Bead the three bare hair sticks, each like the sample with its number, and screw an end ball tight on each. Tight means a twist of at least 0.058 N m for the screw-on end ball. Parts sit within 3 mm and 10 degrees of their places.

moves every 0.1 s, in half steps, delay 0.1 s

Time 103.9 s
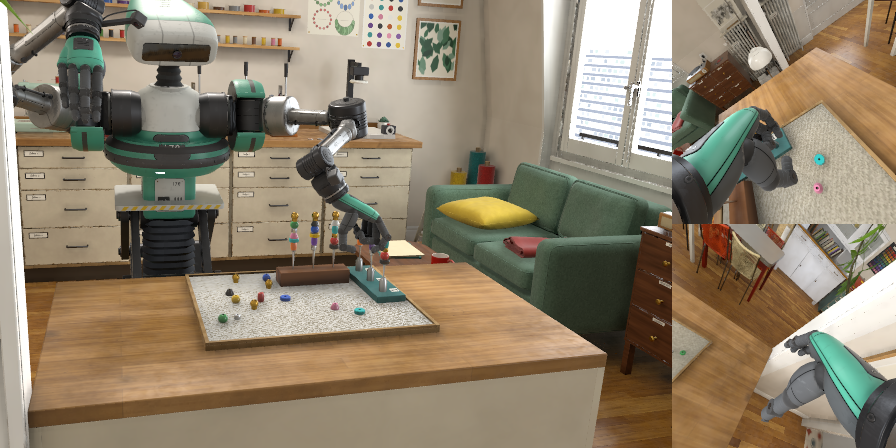C514 R390534572500600501528501404096t515488623i521606624m504606625r487607622l472604602e317530632 L520608604504599484403500476018t516477606i517430608m506457574r490460566l479461559e510543694

L496598485498494499500
L498580501
L502554506
L502530506
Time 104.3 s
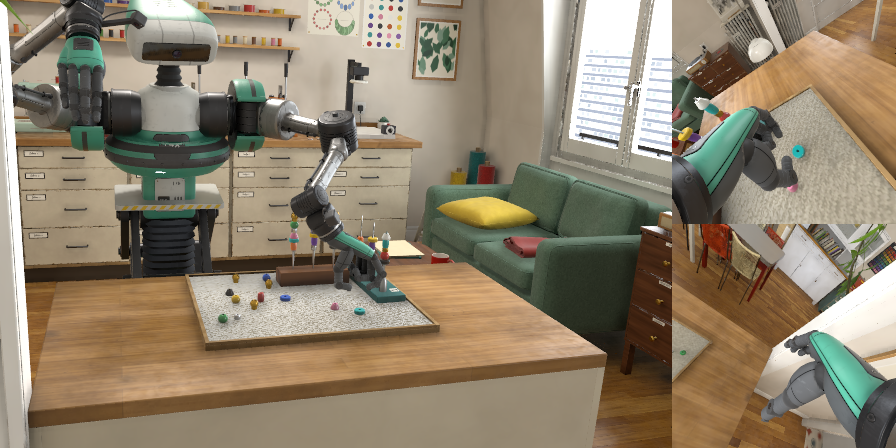C514 R390534572500600501528501404096t515488623i521606624m504606625r487607622l472604602e317530632 L519626600505599484404500472018t516477606i517430608m506457574r490460566l479461559e504551685

L500514506500500500500
hold
hold
hold
L501516498
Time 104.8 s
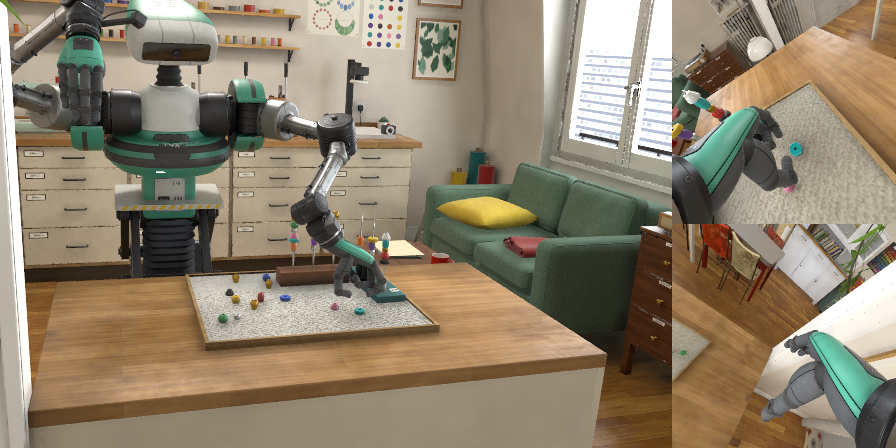C514 R390534572500600501528501404096t515488623i521606624m504606625r487607622l472604602e317530632 L519629600505599484404500472018t516477606i517430608m506457574r490460566l479461559e504553684

L504530491498500501500
L502540491
L501538498t500497500i500503500
L499530502t501495500i501505500
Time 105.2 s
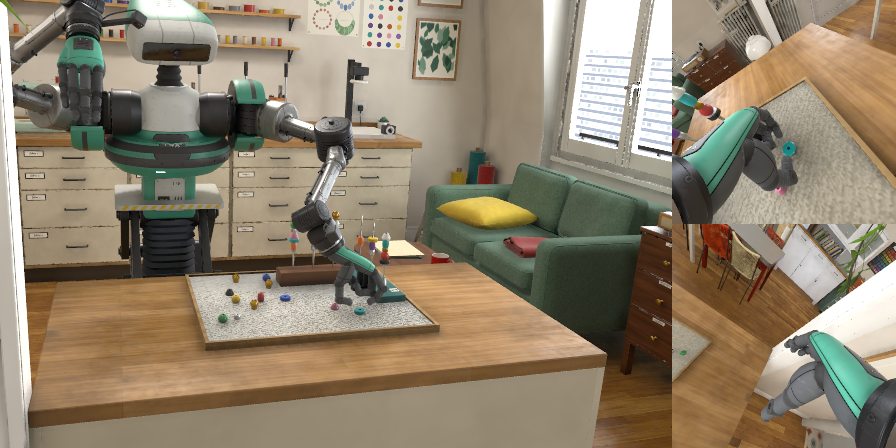C514 R390534572500600501528501404096t515488623i521606624m504606625r487607622l472604602e317530632 L520634598505598483404500472018t516477606i517430608m506457574r490460566l479461559e502556682

L500518506
L499510504i501505500
Li500505500
Lt500498501
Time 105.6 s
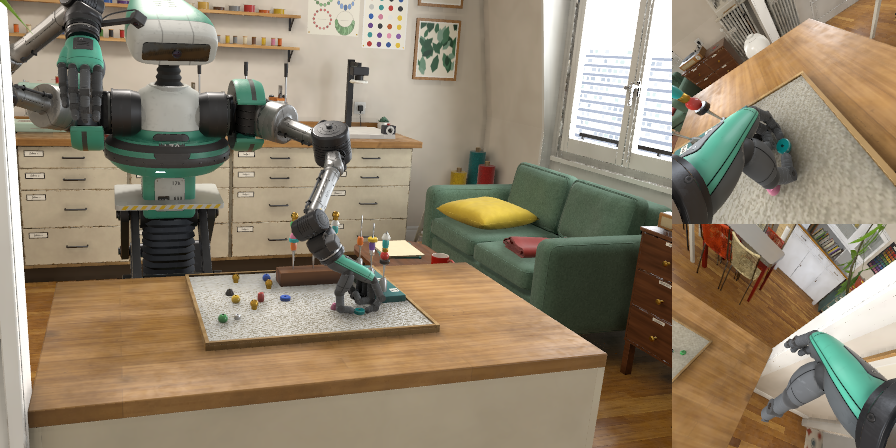C514 R389534572500600501528501404096t515488623i521606624m504606625r487607622l472604602e317530632 L520637598505598483404500472012t517473606i518435607m506457574r490460566l479461559e500558681

Lt500500501i500500501
Lt500499500i500501500m500500499r500500499
Lt500498499i500503499m500500497r500500497l501499498
hold
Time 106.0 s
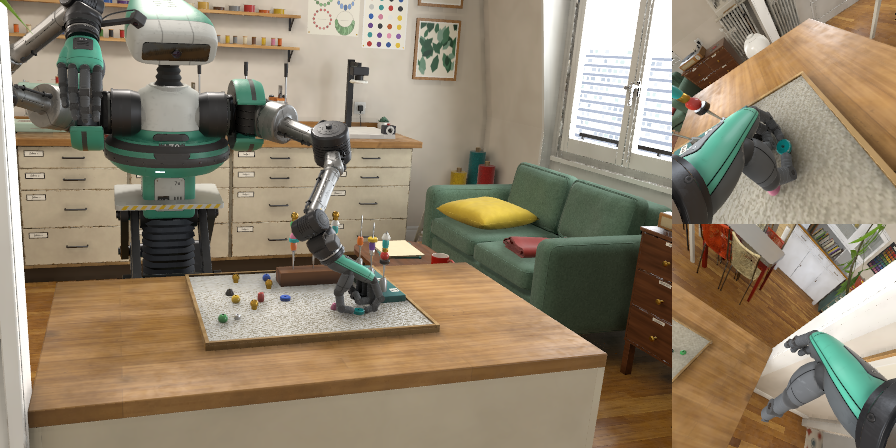C514 R389534572500600501528501404096t515488623i521606624m504606625r487607622l472604602e317530632 L520637598505598483404499472011t517472606i518437607m506457574r490460566l479461559e500558681

L500502506t500497499i500504499m500500497r500500497l501500497
L500490506m500500497r500500497l500500498
L499468504e489490484
L499440504t500499500i501504499m500500497r500500497l500500498e494476487
